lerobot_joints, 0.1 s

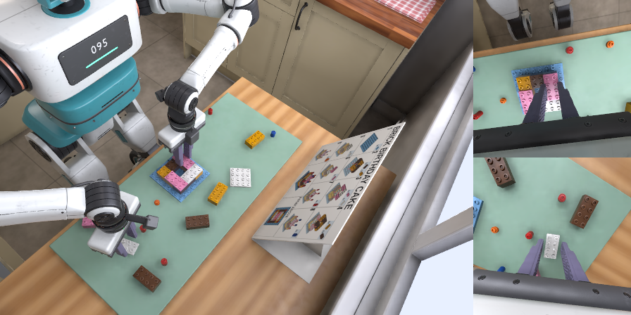R joints 113 53 -121 109 -81 74 35, 435 -266 45, 0 0 -100, 28 -96 0, 40. L joints 104 15 -106 104 -79 75 -98, 386 13 56, 0 0 -100, 7 100 0, 24. Torso joints 273. Base. Camera 723 -365 866, -22 50 -84, 82 56 12
{"right_j1.pos": 112.6, "right_j2.pos": 53.1, "right_j3.pos": -121.3, "right_j4.pos": 109.2, "right_j5.pos": -81.2, "right_j6.pos": 73.6, "right_j7.pos": 35.1, "right_grip.pos": 31, "left_j1.pos": 104.0, "left_j2.pos": 15.0, "left_j3.pos": -105.6, "left_j4.pos": 104.1, "left_j5.pos": -79.2, "left_j6.pos": 75.3, "left_j7.pos": -98.3, "left_grip.pos": 19, "t1.pos": 273.5, "forward.pos": 0.0, "left.pos": 0.0, "turn_left.pos": 0.0}

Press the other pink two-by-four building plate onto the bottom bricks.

{"right_j1.pos": 111.0, "right_j2.pos": 52.8, "right_j3.pos": -121.7, "right_j4.pos": 108.8, "right_j5.pos": -82.3, "right_j6.pos": 72.2, "right_j7.pos": 35.3, "right_grip.pos": 31, "left_j1.pos": 102.9, "left_j2.pos": 14.8, "left_j3.pos": -106.5, "left_j4.pos": 104.1, "left_j5.pos": -80.5, "left_j6.pos": 74.4, "left_j7.pos": -98.0, "left_grip.pos": 0, "t1.pos": 273.2, "forward.pos": -0.1, "left.pos": 0.0, "turn_left.pos": 0.0}
